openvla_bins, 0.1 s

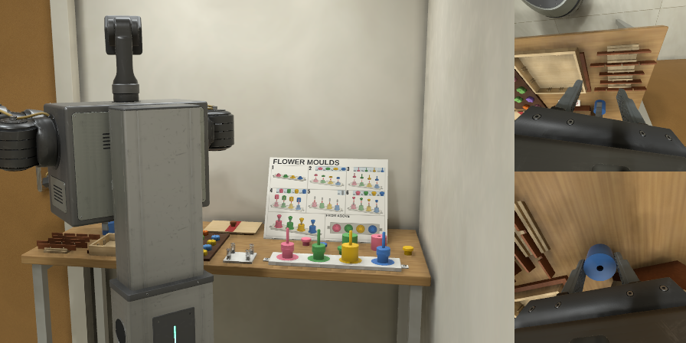R -534 193 2087, 0 99 17, 20 -16 97, 51. L -596 120 1867, 12 92 38, -89 -7 46, 63. Base. Camera 574, -1 -99 -17

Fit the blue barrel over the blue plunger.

128 128 128 128 128 128 103 128 128 128 128 128 128 146 128 128 128
